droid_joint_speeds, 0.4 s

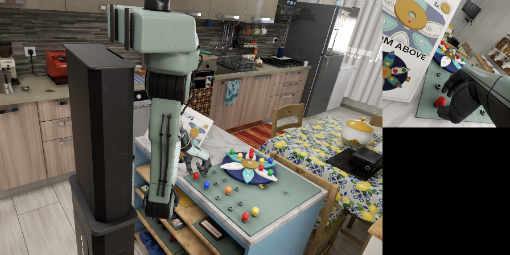R joints -52 -8 122 -37 -97 59, 401 217 64, 4 -2 -100, 95 -31 5, 33, tips 20 30 148, 31 82 150, 8 82 150, -13 49 80. Torso joints 737. Base. Camera -307 -632 812, 55 72 -43, 82 -56 11

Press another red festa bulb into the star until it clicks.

[-0.01, -0.05, -0.13, 0.01, 0.16, 0.13, 0.71, 0.000, 0.000, 0.000, 0.000, 0.000, 0.000, 0.000, 0.000, 0.000, 0.000, 0.000, 0.000, 0.000, 0.000, 0.000, 0.000]
